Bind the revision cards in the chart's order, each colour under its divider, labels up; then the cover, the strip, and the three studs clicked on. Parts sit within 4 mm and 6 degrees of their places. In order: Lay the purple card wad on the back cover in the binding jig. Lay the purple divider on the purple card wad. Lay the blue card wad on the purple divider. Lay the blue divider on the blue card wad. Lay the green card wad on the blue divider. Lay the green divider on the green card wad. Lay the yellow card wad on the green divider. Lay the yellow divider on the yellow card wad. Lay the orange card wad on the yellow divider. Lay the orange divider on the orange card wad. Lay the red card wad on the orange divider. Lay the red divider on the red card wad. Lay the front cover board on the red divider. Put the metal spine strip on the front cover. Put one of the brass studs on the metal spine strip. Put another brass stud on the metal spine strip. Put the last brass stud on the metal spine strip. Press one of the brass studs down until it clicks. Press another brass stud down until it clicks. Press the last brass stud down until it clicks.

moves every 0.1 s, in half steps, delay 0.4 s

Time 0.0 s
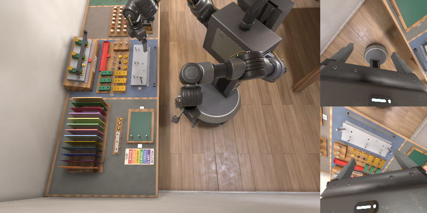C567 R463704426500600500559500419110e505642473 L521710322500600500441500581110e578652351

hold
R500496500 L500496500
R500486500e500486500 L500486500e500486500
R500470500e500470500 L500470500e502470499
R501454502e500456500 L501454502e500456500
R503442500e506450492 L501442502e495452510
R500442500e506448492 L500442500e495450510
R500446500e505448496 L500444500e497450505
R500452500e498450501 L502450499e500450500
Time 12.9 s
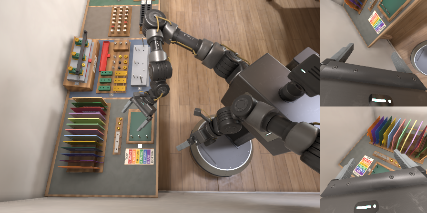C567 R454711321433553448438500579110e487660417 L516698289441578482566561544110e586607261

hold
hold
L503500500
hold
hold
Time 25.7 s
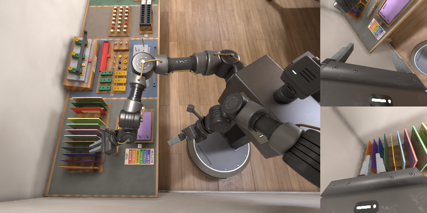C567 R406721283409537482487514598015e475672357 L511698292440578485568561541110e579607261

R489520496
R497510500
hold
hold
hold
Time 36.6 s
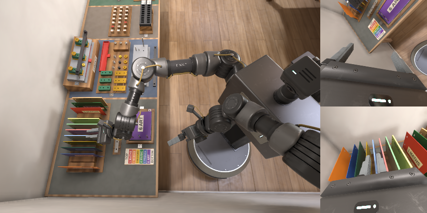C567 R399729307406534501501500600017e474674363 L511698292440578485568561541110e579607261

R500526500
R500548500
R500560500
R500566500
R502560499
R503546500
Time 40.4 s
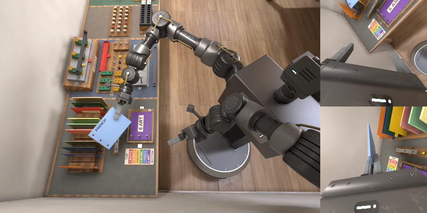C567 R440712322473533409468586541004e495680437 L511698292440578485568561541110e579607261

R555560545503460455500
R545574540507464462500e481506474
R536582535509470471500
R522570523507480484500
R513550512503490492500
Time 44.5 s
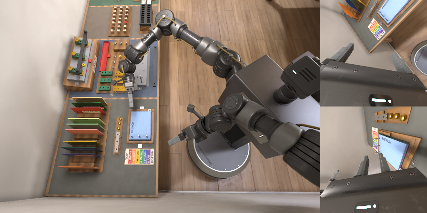C567 R449733342501543410479588542015e501683442 L511698292440578485568561541110e579607261

R437474414522536541500e442476423
R437480414524536540500
R438482416527536537500
R440486417530536535500
R438490419533536532500
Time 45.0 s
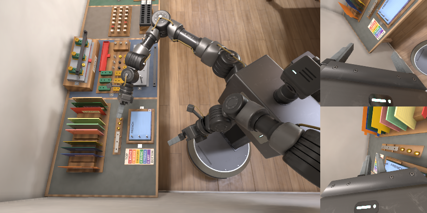C567 R434724324460548422464570562015e492678432 L511698292440578485568561541110e579607261

R438494422535536531500
R436500423535538531500
R438504424536538530500e474478304
R437514427536538527500e489496293
R437522433538538526500
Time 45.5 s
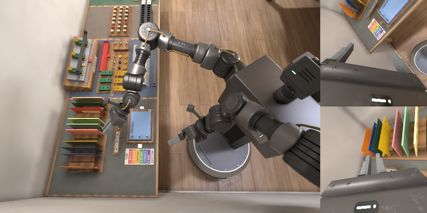C567 R419720305428548450469542585015e477670401 L511698292440578485568561541110e579607261

R441536440534536521500
R447540451530532516500
R463540469520522511500
R479534484511512506500
R489522496
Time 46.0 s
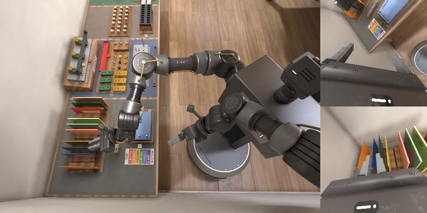C567 R404723288409539488491510599015e476671356 L511698292440578485568561541110e579607261

hold
hold
hold
hold
hold
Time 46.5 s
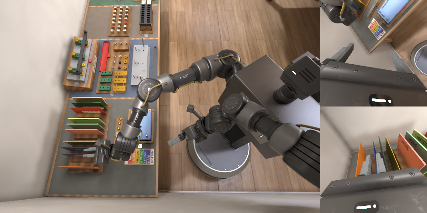C567 R398729284406534501501500600015e480678340 L511698292440578485568561541110e579607261

R501512502
R500524500
R500546500
R500562500
R502568499
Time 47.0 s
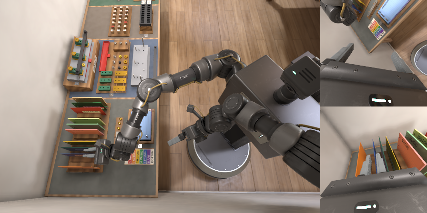C567 R398730284406534501501500600015e480679340 L511698292440578485568561541110e579607261

R500562500
R501544502
R501528502500500500485
R502512499
R502506499
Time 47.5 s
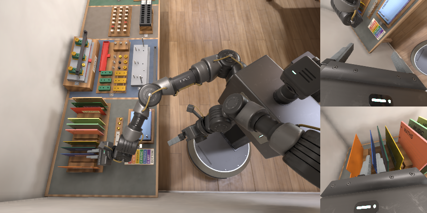C567 R398743284406534501501500600015e481687338 L511698292440578485568561541110e579607261

hold
R500496500
R503482500
R504460499
R510424499
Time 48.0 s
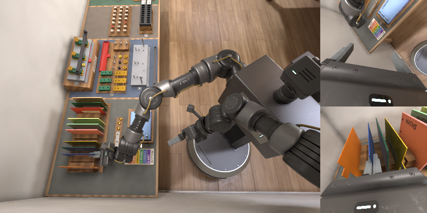C567 R398747284406534501501500600001e481689337 L511698292440578485568561541110e579607261

R516392500e492428512
R525368502e494416518
R534364503497498500500
R546378511485488497500
R551402522472476495500
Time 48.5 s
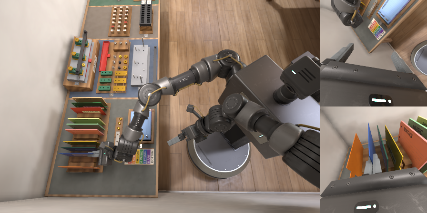C567 R400735284406534501501500600001e480681340 L511698292440578485568561541110e579607260

R553434534462468493500
R551460538457464490500
R551482538456462485500
R551492538455460481500
R551498538458460478500
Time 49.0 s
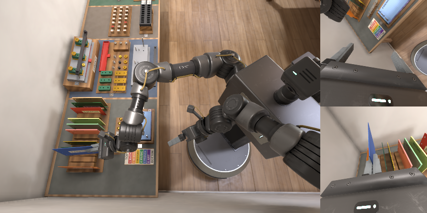C567 R411709287408536483488515598001e476665359 L511698292440578485568561541110e579607260

R551500541458460476500
R552504542461460473500
R552508545462460472500
R553512549466458466500e544536613
R553514552469458464500e545526596
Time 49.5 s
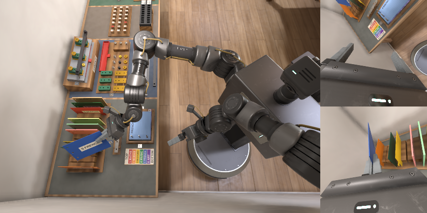C567 R421707295422536448467547582001e476667392 L511698292440578485568561541110e579607260

R554516557475460461500
R555522558479460460500
R555526561482460458500
R555532564485460455500
R556536568489460454500
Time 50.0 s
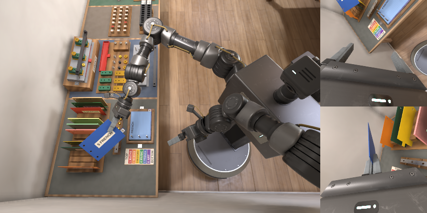C567 R435710307457534416463578550001e487677424 L511698292440578485568561541110e579607260

R556540571494460453500
R555548574499460453500
R554560575503462455500
R547574567507464462500
R535580557508470472500
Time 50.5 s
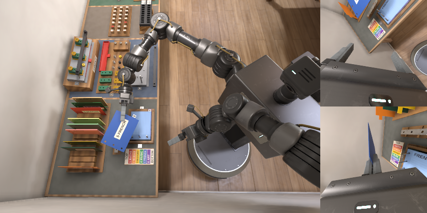C567 R448717323498532405482593531001e494682435 L511698292440578485568561541110e579607260

R523570536507480484500
R513552518505490490500
R505526506
R503510503502498499500
hold
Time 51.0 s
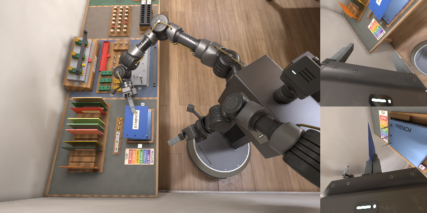C567 R457733337531532410500594533001e493685434 L511698292440578485568561541110e579607260

hold
hold
R502504499
R502512499
R502522499
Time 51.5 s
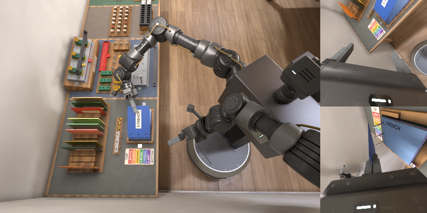C567 R458736338533532411501594534001e492686433 L511698292440578485568561541110e579607260

R499530498
R500542500e490512488
R500550500e490516485
R500544500e491514487
R502532499500500500540
R500516500500500500540
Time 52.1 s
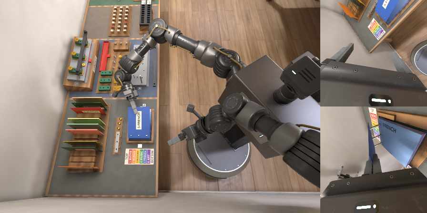C567 R458741338533532411501594534001e492687432 L511698292440578485568561541110e579607260

R500504500500500500540
R500500500500500500540
R502498499500500500540
R502500499500500500528
hold
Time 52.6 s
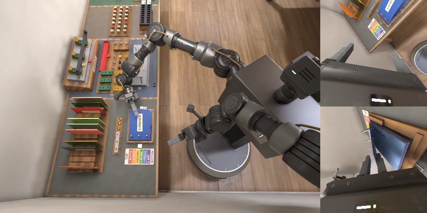C567 R458749338534532411501594534032e490690429 L511698292440578485568561541110e579607261

hold
R500500503
R501500510
R501500523
R501498544
R501498562
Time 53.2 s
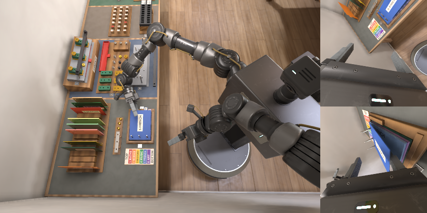C567 R458749338534532411501594534075e490690429 L511698292440578485568561541110e579607261

R500494574500502503500
R499488572501504504460
R488462550506510516460
R474434519511518528460
R461420489514526541461
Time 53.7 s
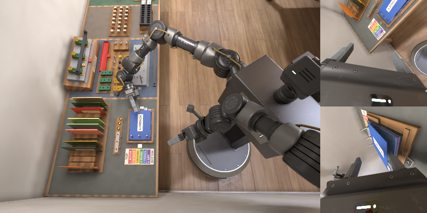C567 R458749347533532411501594534075e494689434 L511698292440578485568561541110e579607261

R453426469515532545500
R444436459516534547500
R438446456516534547500
R436456453519534547500
R436464453521532546500
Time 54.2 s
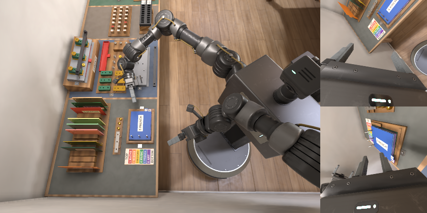C567 R453737353513543411487590541020e503683445 L511698292440578485568561541110e579607260

R434470451522534544500e471478469
R431474454527534543500
R432478455528536542500
R434482457531536539500
R434488460531536536500
